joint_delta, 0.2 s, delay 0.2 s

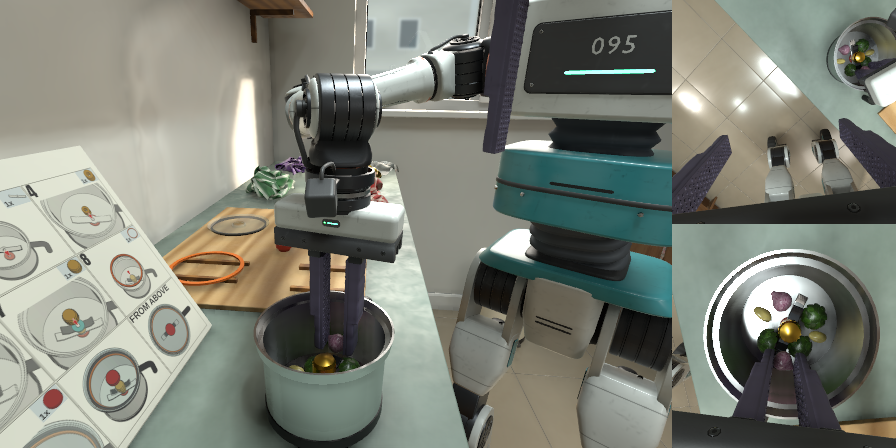R joints 73 31 -76 87 75 -94 31, 509 -158 62, 0 -1 -100, 38 -93 1, 23. L joints 109 16 -84 80 -74 104 -112, 465 45 301, 0 0 -100, 0 -100 0, 128. Torso joints 378. Base. Camera 786 82 334, -71 -62 -33, -66 75 1

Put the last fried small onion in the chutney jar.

R500500500500500500500515 B500500500
